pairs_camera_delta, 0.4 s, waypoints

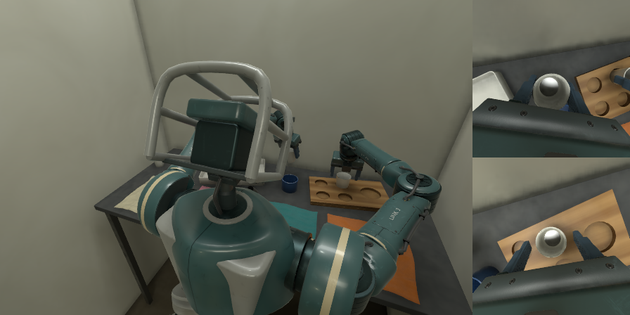R 459 75 960, 20 66 72, 91 15 -40, 83. L 252 -20 1044, 34 64 69, 70 32 -64, 57. Base. Camera 635, -6 -87 -49

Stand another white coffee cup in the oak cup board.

R: position x=+35 y=-19 z=-53 rotation rx=+0.1 ry=-0.4 rz=-0.1 grip=+3 | L: position x=+42 y=+18 z=-28 rotation rx=+0.2 ry=+3.6 rz=+2.1 grip=-3 | base forward=+0 left=+0 turn_left=+0.0
